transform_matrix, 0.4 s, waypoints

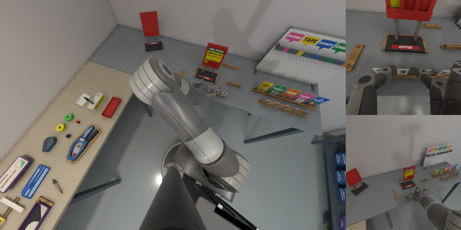R 565 259 61, 78 9 -62, 13 -99 3, 34, tips 0 -30 176, 30 123 159, 0 28 178, -30 122 159. Base. Camera -11 185 816, 31 18 -93, 50 -87 0
matrix: 0.614 0.132 0.778 0.565 0.103 -0.991 0.087 0.259 0.783 0.027 -0.622 0.061; gripper: 0.034; thumb: 0.000 -0.030 0.176; index: 0.030 0.123 0.159; middle: 0.000 0.028 0.178; ring: -0.030 0.122 0.159
base: 0.000 0.000 0.000

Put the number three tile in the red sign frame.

matrix: 0.614 0.132 0.778 0.564 0.103 -0.991 0.087 0.260 0.782 0.027 -0.622 0.060; gripper: 0.014; thumb: 0.000 -0.025 0.176; index: 0.030 0.125 0.157; middle: 0.000 0.023 0.178; ring: -0.030 0.125 0.156
